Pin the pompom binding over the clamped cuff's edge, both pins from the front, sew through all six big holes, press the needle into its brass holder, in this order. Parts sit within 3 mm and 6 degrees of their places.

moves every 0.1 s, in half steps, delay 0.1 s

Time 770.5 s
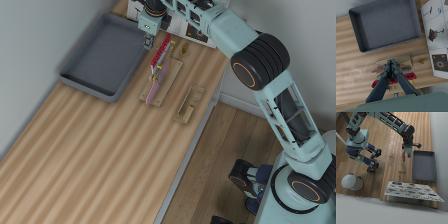C563 R477710419482598508541500591001e544632345

R507500496
R509500497
R509500497
R510500496
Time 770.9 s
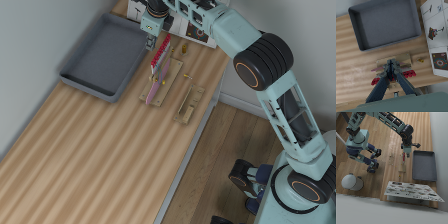C563 R479710419482598508541500591001e546630344

R510500496
R509498497
hold
R501500499500500500510
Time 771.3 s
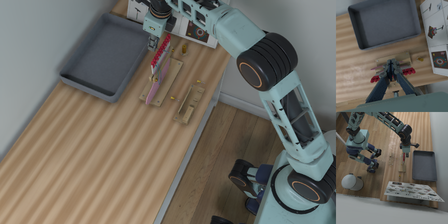C563 R481710418482598508541500591001e547629343

hold
hold
hold
R500498500
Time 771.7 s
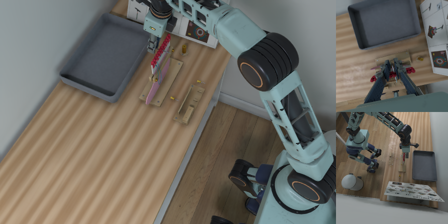C563 R481710418482598508541500591016e547629343

R500482500
R501462499
R514450492
R532448481
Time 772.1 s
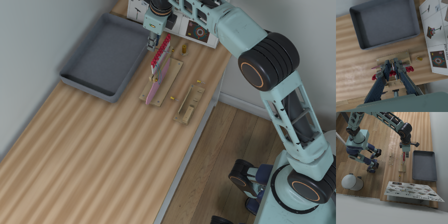C563 R481705417482598508541500591016e548627341

R555464468
R569484457
R561496462
R546498473
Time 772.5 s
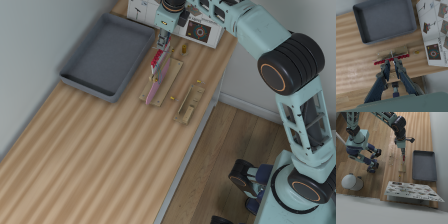C563 R493698410481598509541500591016e559618332

R524500488
R507500496
R500500500
hold
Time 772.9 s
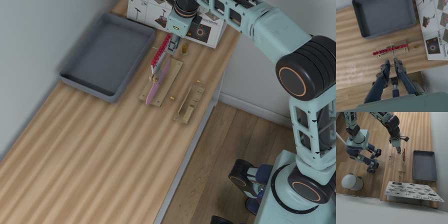C563 R497698407481598509541500591016e561617330

R501500501499498499514
R507506502500484497500
R514514500502466496500
R521520499502448493500
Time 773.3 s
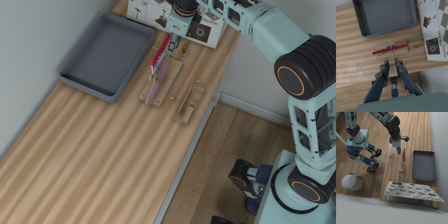C563 R499699408482598507533499594030e561617331

R524524499503436492500
R527526502505432490500
R528528501505428490500
R528528501505428490500
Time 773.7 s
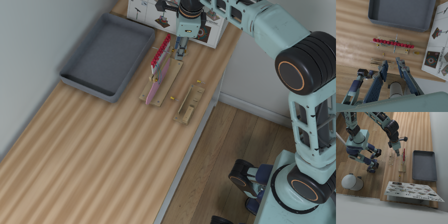C563 R504704408486599502486496599030e562618335

R528526501502430490500
R530526500502428490500
R528526501505428490500
R528528501505428490500
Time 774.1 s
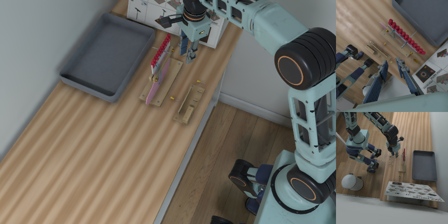C563 R510710408493600499436497577030e563619338

R527528502503430492500e511502514
R523532504502430493500
R518536505503428494500
R513540505503430497500
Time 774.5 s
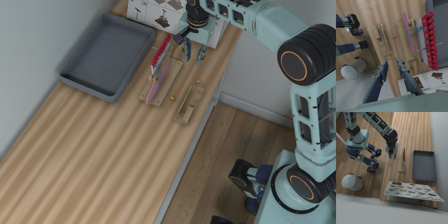C563 R516717409499600499406500533030e564620341

R511542506500430500500
R510544507500430500500
R508546509500428500500
R508544506500428500500
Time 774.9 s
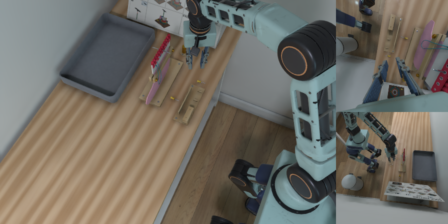C563 R518726410500600500402500481030e565622345

R510546507500428500500
R510544507500430500500
R510546507500428500500
R507548504500432500500
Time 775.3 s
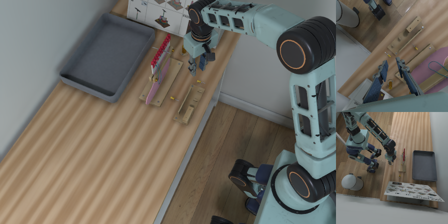C563 R520736411500600499426500433030e567624351

R503550503500440500500
R501548501500450500500
R500542500501462501500
R499524499501478501500
